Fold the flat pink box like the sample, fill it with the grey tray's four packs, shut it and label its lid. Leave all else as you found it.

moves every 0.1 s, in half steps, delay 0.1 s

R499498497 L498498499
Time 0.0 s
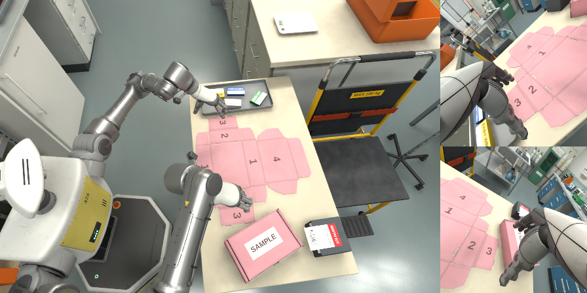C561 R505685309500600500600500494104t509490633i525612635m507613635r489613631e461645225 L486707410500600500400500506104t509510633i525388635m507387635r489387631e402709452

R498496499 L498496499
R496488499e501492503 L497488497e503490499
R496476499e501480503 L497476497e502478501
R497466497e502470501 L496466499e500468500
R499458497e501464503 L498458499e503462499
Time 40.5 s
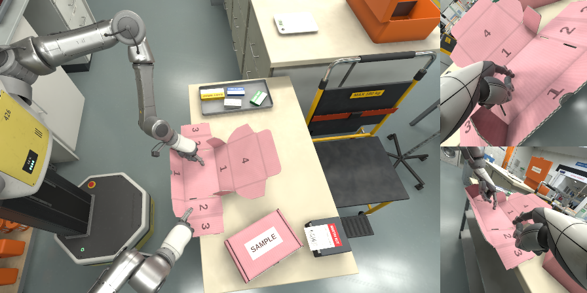C561 R466721291505594533553469579000t527585602i531619631m506543570r490540564e386664198 L463735368491600500401491506000t527414602i531381631m506456571r489459563e423624435

R473532470503478480500e456546498 Li500515504
hold
R501502503500498500500
hold
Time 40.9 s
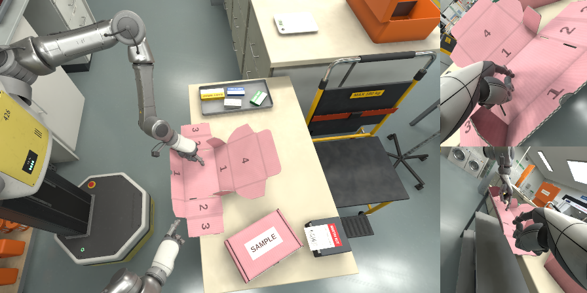C561 R460728284515591537533460585000t527585602i531619631m506543570r490540564e376670196 L463735368491600500401491506000t527414602i531381631m506456571r489459563e423624435

hold
R479542511502496501500 Li500515504
R464580523504494500500
R471568538503494499500
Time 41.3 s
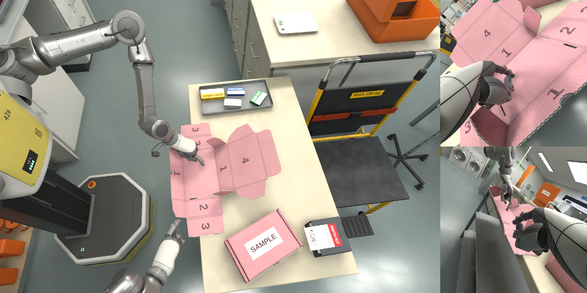C561 R459732284515591538532459585000t527585602i531619631m506543570r490540564e376673197 L463735368492600500401492506000t527414602i531381631m506456571r489459563e423624435

R492530548498496499500
R519496539495492502500 Li500516504
R543474523492486503500
R554464516490482503500
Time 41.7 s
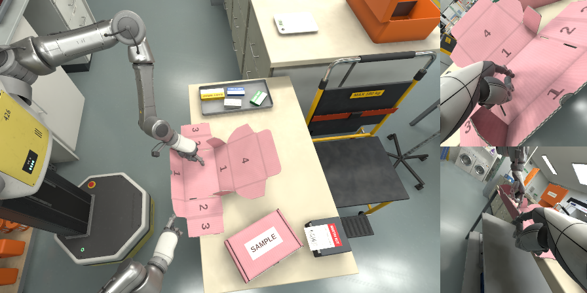C561 R457740293513591539528459587000t527585602i531619631m506543570r490540564e378681201 L463735368492600500401492506000t527414602i531381631m506456571r489459563e423625435

R555464519490480503500
R551464530489480502500i499501499e580484537
R542466542484482503500
R527470553482488502500
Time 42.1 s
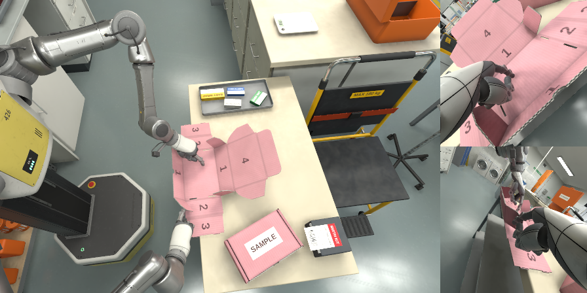C561 R468733297505594534515466593000t527585602i532617632m506543570r490540564e393679208 L464735368492600500401492506000t527414602i531381631m506456571r489459563e423624435

R510476564482496502500
R492486566482500502500i500502499 Li499516505
R478496564484500503500
R465508557485500501500
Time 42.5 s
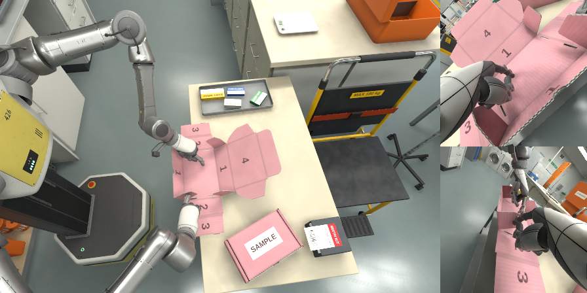C561 R470729310502598519511481598000t527585602i530618631m506543570r490540564e407676216 L463735368492600500401492506000t527414602i531381631m506456571r489459563e423624435

R459516546483500500500
R465516531487500501500
R474508518493500502500i501500500
R490484505
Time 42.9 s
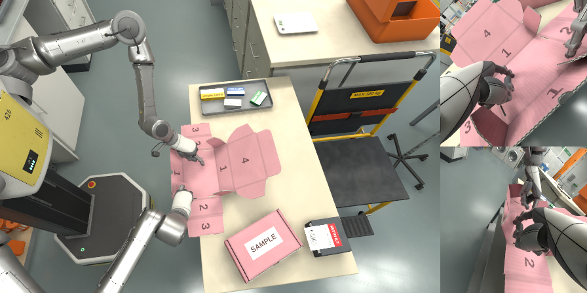C561 R463732318501600509511491599000t527585602i530619630m506543570r490540564e409678219 L463735368492600500401492507000t527414602i531381631m506456571r489459563e423624435

R501458496498500499500i501499501
R507432492
R507420488502502501500i501500501 L490520503
R497436473507510498500 L494520504
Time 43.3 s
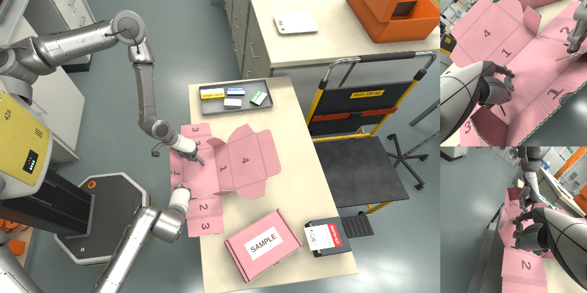C561 R463724317501600508511492599000t527585602i531618631m506543570r490540564e410673218 L463735368492600500401492507000t527414602i531381631m506456571r489459563e423624435

R484460458515524495500i500500499 L499520504
R464492433525540490500i499500500 L501522503
R449516414533550487500 L503522503i499514503
R443528412535552486500e330520423
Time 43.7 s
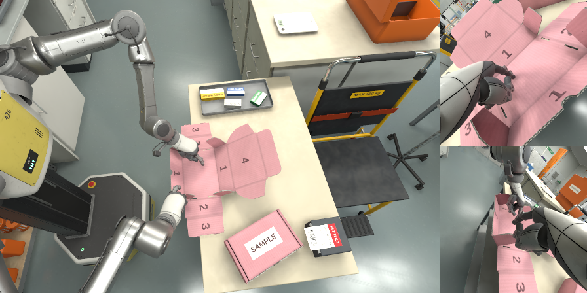C561 R460714308507598518527481594000t527585602i531618631m506543570r490540564e398669206 L465735368492600500401492507000t527414602i531386633m506456571r489459563e423624434

R445528419533550487500e331530449 L496524505
R460520448523534491500e381530476
R482510480e447518493 Li500508502
R498504499e489508500 Li499507501
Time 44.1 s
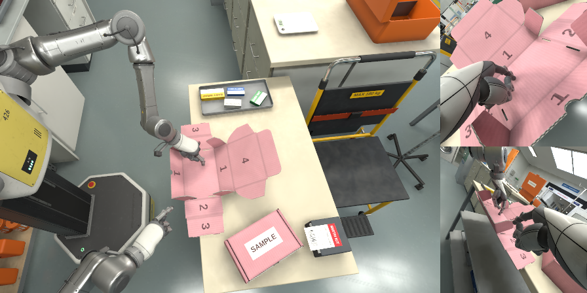C561 R450719293524591534553458574000t527585602i531619631m506543570r490540564e366674194 L466735368492600500401492507000t527414602i531389633m506456571r489459563e423624434

Re500502500 Li499506501
Li499504501
Li499503501
R500502500500502500500 Li499502501
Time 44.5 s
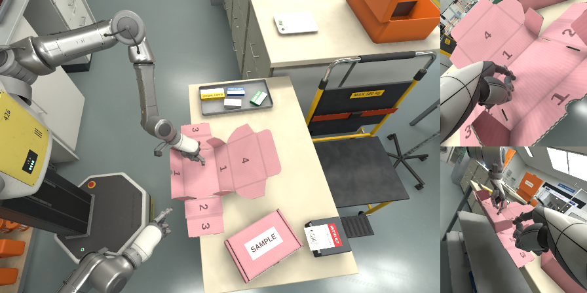C561 R450719293525591534554458573000t527585602i531619631m506543570r490540564e364675194 L466735368492600500401492507000t527414602i531389632m506456571r489459563e423624434

R504536491507520492500 Li499501501
R507580475515546482500e368668578 Li500501501
R506606462518560475500e331696630 Li500499501
R504612461518564475500e331682675 L493524506i500499501
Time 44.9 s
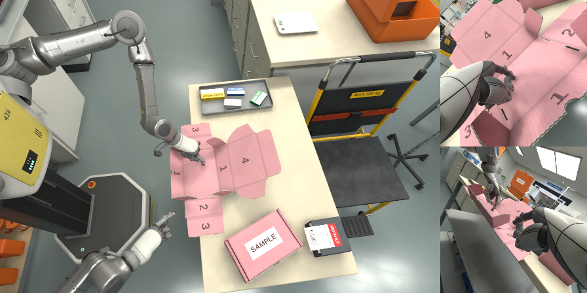C561 R451727290535587535561451561000t527585602i531619631m506543570r490540564e352692201 L466735368492600500401492507000t527414602i531388632m506456571r489459563e423624434

R504614474513550482500e374636675 Li500499500
R504610489507530488500 Li500496500
R522586498502514494500 Li500496499
R541552505501506498500 Li500495499
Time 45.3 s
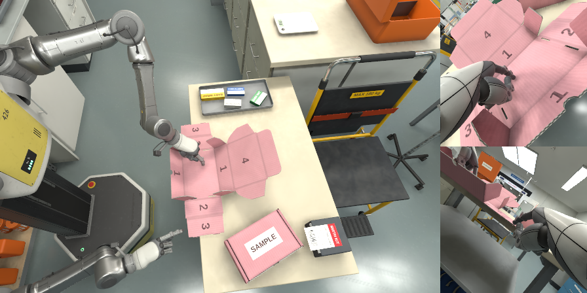C561 R453749283557577527570436533000t527585602i531619631m506543570r490540564e326720233 L465735368492600500401492508000t527414602i531387633m506456571r489459563e423624434

R545506506 Li500497499
R536468507 Li500495499
R522436510
R510418512 Li500495498
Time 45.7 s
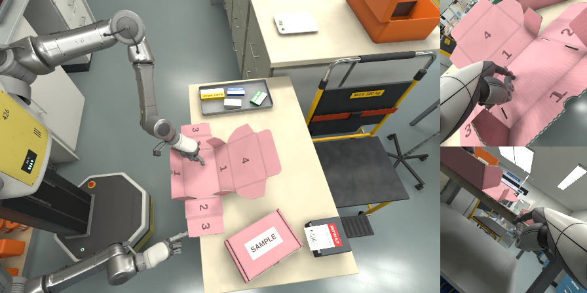C561 R461752284559577526570436531000t527585602i531619632m506543570r490540564e332724237 L465735368492600500401492508000t527414602i531384633m506456571r489459563e423625435

R504414523 Li499499499
R503414537i501502499 Li499500499
R502422552
R495432564 Li500502501
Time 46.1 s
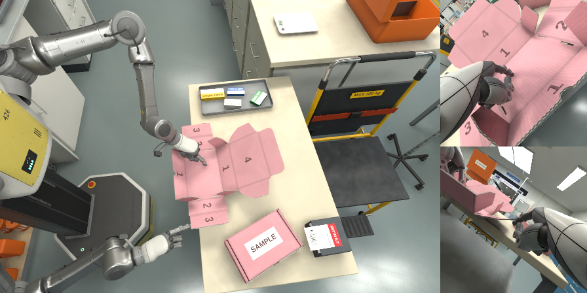C561 R463735289559577526571436531000t527585602i530617632m506543570r490540564e337723234 L465736368491600500401491508000t527414602i531377629m506456571r489459563e423625434

R491444574i501503498
R489454579
R487466585 Li499505502
R486478587e524522554
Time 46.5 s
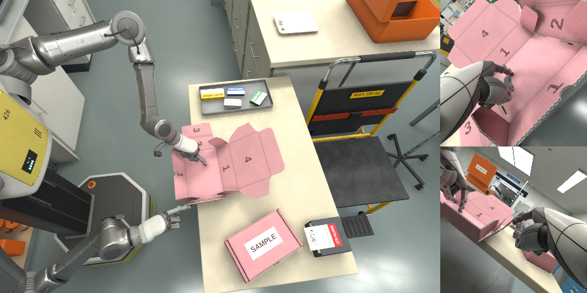C561 R461722304559577526570436530000t527585602i531619631m506543570r490540564e342727243 L465736369491600500401491508000t527414602i532376629m506456571r489459563e423625434

R485486556499498502500 Li499507503
R481494516499496504500
R462494481495494507500i501500500 Li499508503
R441490463493490512500 Li499509503
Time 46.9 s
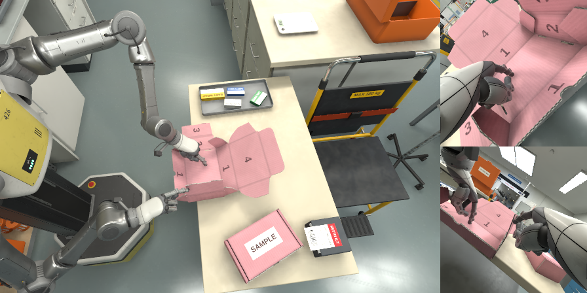C561 R458719315558578525571437531000t527585602i531620630m506543570r490540564e345730249 L465736369491600500401491508000t527414602i532377629m506456571r489459563e423625434

R433488462492488516500 L494512504i499510504
R438486472491486518500i500499501 L495504502
R464482510488480521500i499499501 L497488503i498510504
R495478552484474526500e641460455 L497468503i497511504
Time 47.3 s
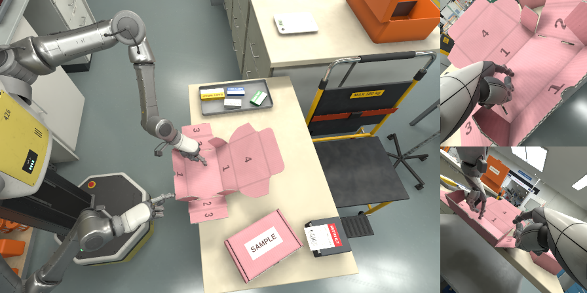C561 R445717308547584525574446540000t527585602i532620630m506543570r490540564e342722233 L466735369490599500401490507000t527414602i532378630m506456571r489459563e423624434

R518478577480472529500e686458483 L499434502i498507502e492428488
R529484582479474528500e689456514 L499402502i500497499e481404493
R551496586477474528500 L496390509496498500500i501494498e469406514
R576508593472474530500 L491396522488498498500i501494498e457428546
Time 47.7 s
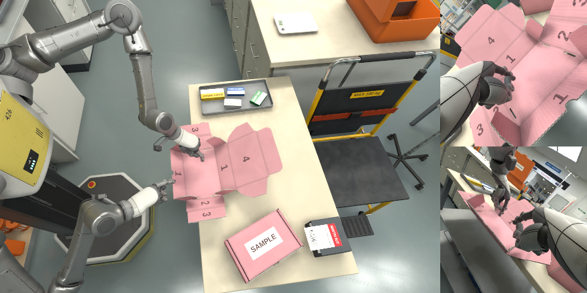C561 R446714322526595520573467560000t527585602i531619631m506543570r490540564e374715229 L466723369487599501401486507000t527414602i530388633m506456571r489459563e421610433

R593518598470474529500 L491430557469494491500i501497499e434492616
R599524600472476528500 L493466591449492483500e403568681
R580538582476480523500 L505498617439492479500
R554552555484486513500 L523516624440494477500
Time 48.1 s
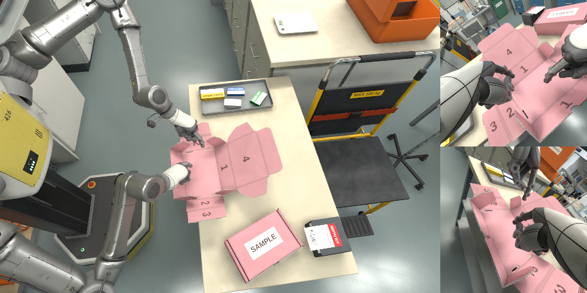C561 R466720342500600499563500578000t527585602i531619631m506543570r490540564e415699251 L465707381496597474400497505000t527414602i531382631m506456571r489459563e400614466

R526562523493494506500 L535530612448498478500
R507562503 L540538597456500481500
R498562493 L544540587460500483500
R493552489 L540538581465498485500
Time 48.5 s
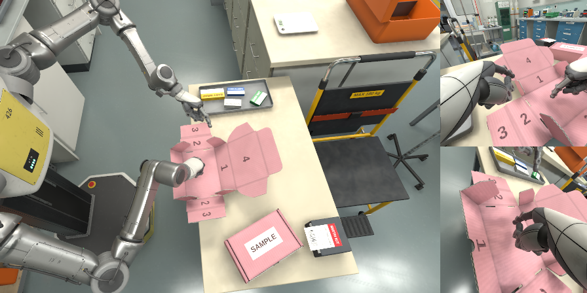C561 R471731347495600493559508580000t527585602i531619631m506543570r490540564e416700256 L473711400508583445401511503000t527414602i531382631m506456571r489459563e383638482

R492538488 L531532570471498487500
R491530490 L517520541482498491500
Ri501495502 L507512515
R499522497
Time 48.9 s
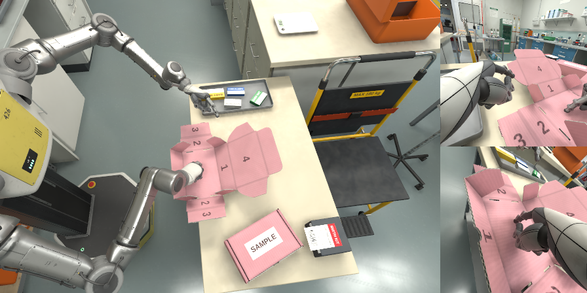C561 R469737346498600497559503580000t527585602i530624629m506543570r490540564e412704253 L479716413515570430402520500000t527414602i531382631m506456571r489459563e372662483

hold
Ri501492503
Ri501491503
Ri501490503 L500502500
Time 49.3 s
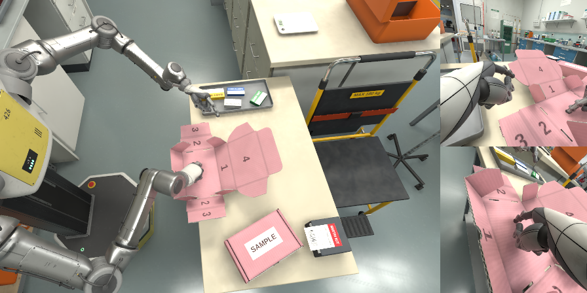C561 R470737346499600499560502580000t527585602i531624629m506543570r490540564e411704253 L480717413515569430402521499000t527414602i531382631m506456571r489459563e372664483

hold
Ri501491504 L500500500
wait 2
Ri500488505
Ri500487505 Lt498509510i499501500m500501504
Ri500485505 Lt492534528i497503502m500500524r500500502
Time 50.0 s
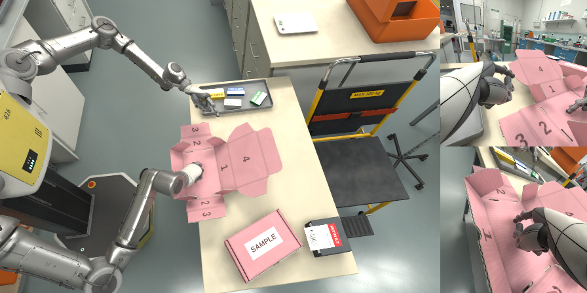C561 R470737346499600499560502580000t527585602i531623629m506543570r490540564e411704253 L480717413515569430402521499000t527414602i531382631m506457571r489459563e372664483

Lt487561533i495507503m500476554r500499505
Ri500485505 Lt486575522i496505503m501445558
Ri500484505 Lt490560507m501434539r500498505
Ri500484505 Lt494539497m501454512r500498504
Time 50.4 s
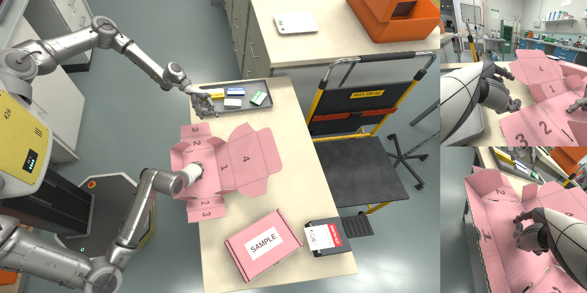C561 R470737346499600499560501580000t527585602i531622630m506543570r490540564e411704253 L480717413515569430402521499042t515470636i527387634m506436623r489459567e372664483

Ri500483505 Lt497519497m501478501
Ri499482505 Lm500492499
L501500498t500499500i500503501m500501500
Ri499481505 L515508499498500499500t501493501i500507501m500506500
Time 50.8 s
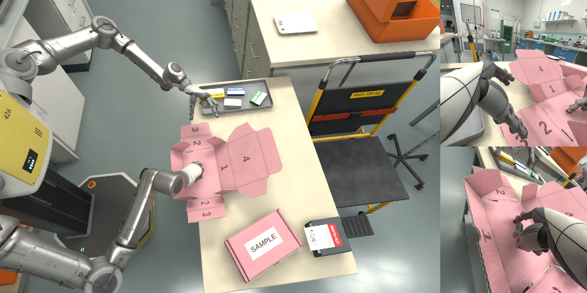C561 R470737346499600499560501580000t527585602i531621630m506543570r490540564e411704253 L480717413515569430402521499104t509510633i526388635m507389635r489457571e372664483

L532516499494502500500t502490501m500510500e526530478
Ri500480506 L543522499494502500500i500504500m500505500e533538470
L545524500494502500500i500503500m500504500e536534467
L545524500494502500500i500503500
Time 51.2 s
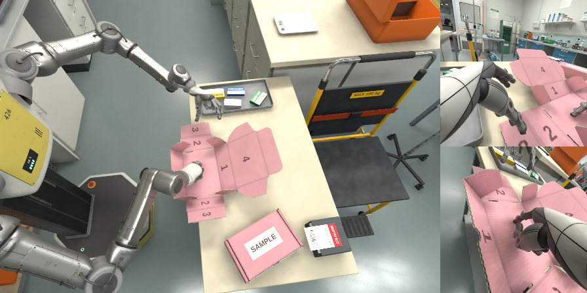C561 R470737346499600499560501580000t527585602i531621630m506543570r490540564e411704253 L487721414515566427402521499086t510499636i526395636m507397635r489457571e378670478

Ri499479506 L545524500494502500500t500504498i500503500
L545524500494500500500t500503499i500499500
Ri499478506 L544524497494500500500t500496500i500501500m500503500
L544528485494500500500t500499500i500499500m500501500
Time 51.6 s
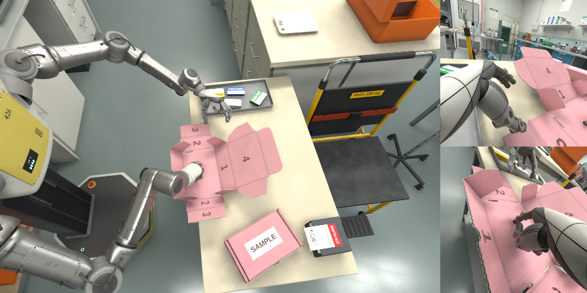C561 R470737346499600499560501580000t527585602i531621630m506543570r490540564e411704253 L495725414513563423402521500086t510501634i526398636m507398635r489457571e384675472

Ri499478506 L546534468t500498500
Ri499477506 L536528450500504500500t500501500i500501500m500499500
L521512433500512500500
L495498434501518498500
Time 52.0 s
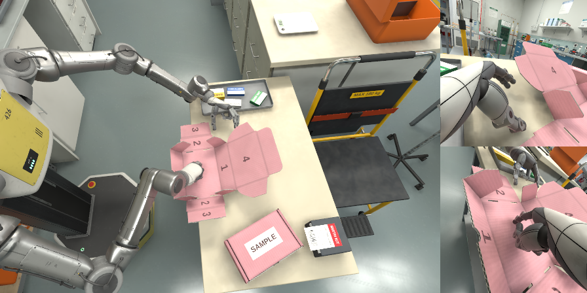C561 R470737346499600499560501580000t527585602i531620631m506543570r490540564e411704253 L505732406511560421402521503084t511499634i526398636m507399635r489457571e396680458

Ri499476506 L471490442501522498500
Ri498476506 L452486452501526498500
L444486455501526498500
L443488463499520497500i500500499
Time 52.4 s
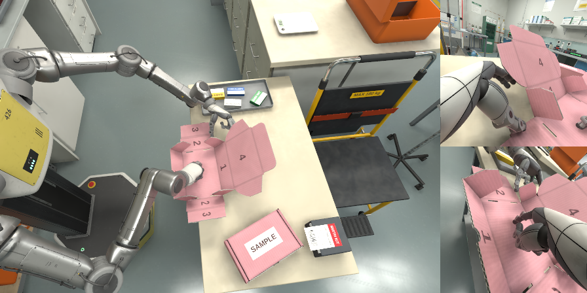C561 R470737346499600499560501580000t527585602i531620631m506543570r490540564e411704253 L499731395500560420404522517084t510499634i526399636m507399635r489457571e396679458

Ri499475506 L446494473499514497500
L450498479499508497500
L454502480499506497500
L467514485i500501500
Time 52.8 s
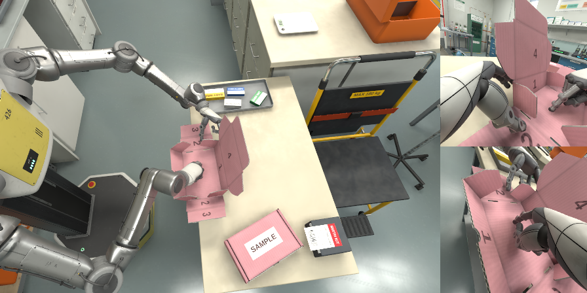C561 R470737346499600499560501580000t527585602i531620631m506543570r490540564e411704253 L488729389493560420406524526084t510499634i525398635m507399635r489457571e392678463

Ri498475505 L482528491
L493532497i501505501
L494534498
R499514497i498476505 L495536496i500508502
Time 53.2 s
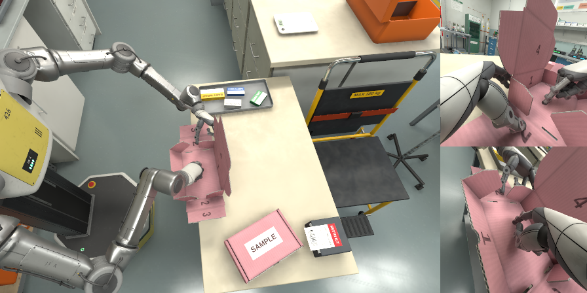C561 R470737346499600499560501580000t527585602i531618631m506543570r490540564e411704253 L483731388491559420407524528085t511498634i526394634m507399635r489457571e389680464

R504500501
R505480504 Lt499505500i499510502
R506456502i498481503 L498532495t499506500i499510502
R500426500496504505500i500502500 Lt499506500i499510502
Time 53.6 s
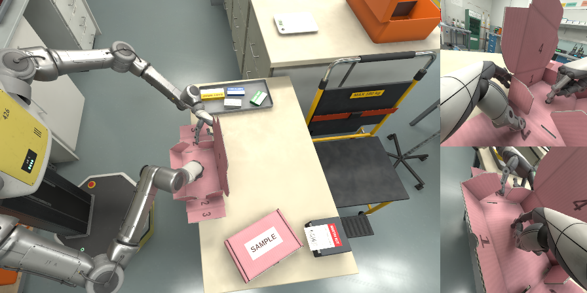C561 R470734347497600496560505580000t527585602i530597636m506543570r490540564e415701255 L483732388489559420406520528082t511496634i526396635m507399635r489457571e390679464

R488406491500512506500i501519497 Lt499507499
R471414470508530512500i502521495 Li500509501
R453434448519548518500i501515496 Lt499508499i500509500
R447458426529552524500
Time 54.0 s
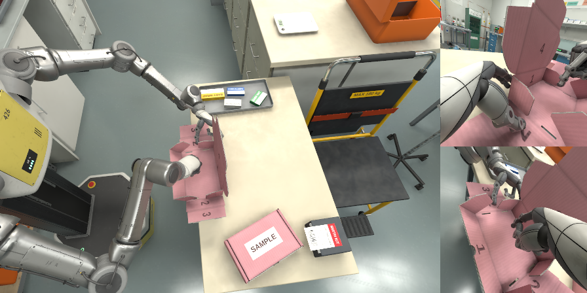C561 R467718344492600499568506573000t527585602i531612633m506543570r490540564e417698253 L483732388489559420406520528082t511496634i526398636m507399635r489457571e391679464

R450474412537550527500 Lt499508499
R454484408542546529500 Lt499509499
R455488406544546530500e381550436
R455494404544544525500e365548444 Lt499509499
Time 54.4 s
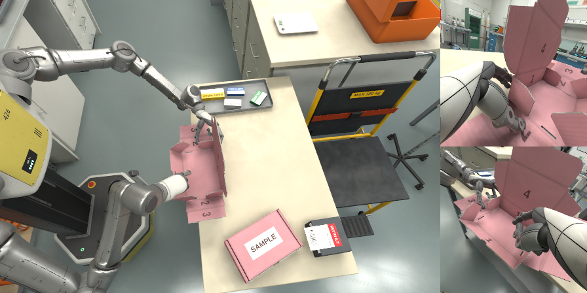C561 R456710329480593529589505546000t527585602i531618631m506543570r490540564e400707240 L483732388489559420406520528081t511497634i526399635m507399635r489457571e391679464

R459500405544542519500 Lt498510499
R466516404548540508500
R474536398550538493500
R484554391550536481500e295536516 Lt498511499i499507501
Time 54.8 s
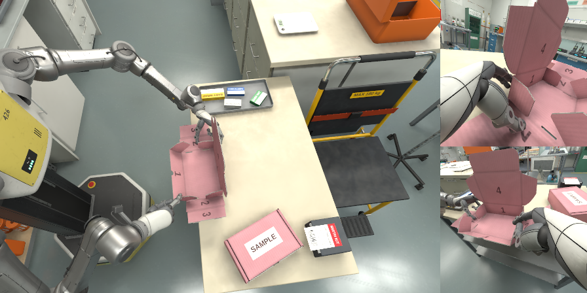C561 R447710307486571569599504516000t527585602i531618631m506543570r490540564e357719229 L483732388489559420406520528081t511497634i526399635m507399635r489457571e391679464

R492564392547534471500
R497548424531526475500
R498522465513514488500 Lt498512498
hold
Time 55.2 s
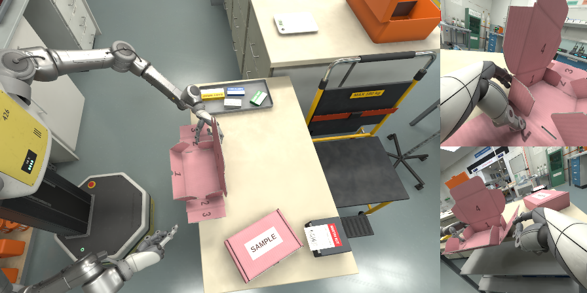C561 R446719290510551586599487496000t527585602i531618631m506543570r490540564e332722233 L483732388489560420406520528081t511497634i525399636m507399635r489457571e391679464

Lt498513498
R502502501 Lt498513498
Rt499496505m500499501 Li500506501
Rt494477522i498498501m500498516r500501501 Lt498513497
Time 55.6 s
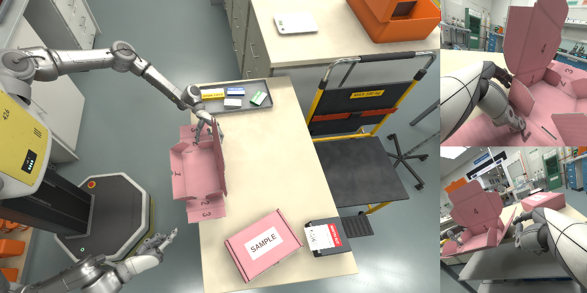C561 R446720289513549586599486494000t527585602i531618631m506543570r490540564e330722234 L484732388489559420406520528081t511497634i525400636m507399635r489457571e391679464

Rt488449533i496496503m500520551r500501503 Lt498514497
Rt485424527i495495503m501552561r500502506 Li500505500
Rt488432512m501564546r500502506
Rt492452499m501546516
